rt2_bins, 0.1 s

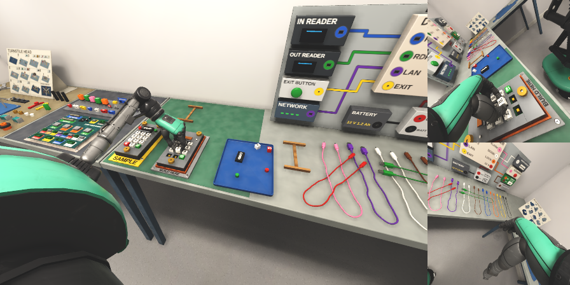R 289 -398 362, -1 1 -100, 94 -34 -1, 96, tips 15 -12 123, 21 106 124, 4 106 125, -13 107 122, -28 104 102. L 446 453 55, 0 -6 -100, -29 96 -6, 7, tips 18 -33 123, 16 -64 125, 6 -45 63, -10 -43 56, -22 -42 51. Base. Camera 97 47 505, 64 43 -64, 54 -84 -3

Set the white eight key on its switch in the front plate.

0 128 128 128 128 128 128 0 128 128 128 128 128 128 128 128 128 128 128 128 128 128 128 128 128 129 132 128 128 238 127 126 128 128 132 127 128 129 132 128 129 132 128 129 131 128 128 128
